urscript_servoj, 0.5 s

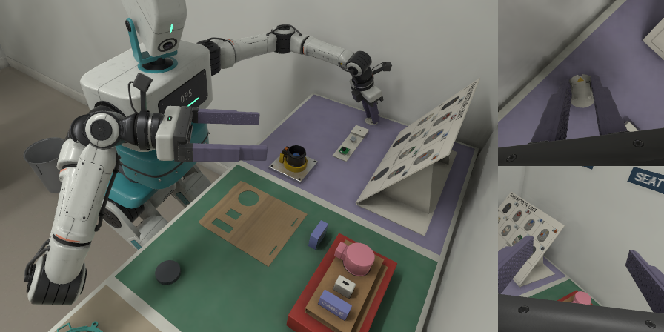R joints 49 55 0 144 -114 72 24, 444 -173 1166, 85 52 -7, 52 -83 19, 128. L joints 88 65 -88 81 -116 78 65, 574 541 820, 32 33 -89, 73 -69 0, 28. Torso joints 230. Base. Camera 660 -604 1531, -35 65 -68, 88 48 1
servoj([0.8576, 0.9520, 0.0027, 2.5092, -1.9958, 1.2526, 0.4165]) # right
rq_move(0) # right
servoj([1.5312, 1.1421, -1.5283, 1.4094, -2.0165, 1.3543, 1.1291]) # left
rq_move(200) # left
set_torso([0.230])
set_base([0.000, 0.000, 0.0000])

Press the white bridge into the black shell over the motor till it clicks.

servoj([0.8759, 0.9528, -0.0045, 2.5029, -1.9901, 1.2578, 0.4191]) # right
servoj([1.7053, 1.1303, -1.5555, 1.3987, -1.9574, 1.4814, 1.0710]) # left
rq_move(215) # left
set_torso([0.226])
set_base([0.000, 0.000, 0.0003])
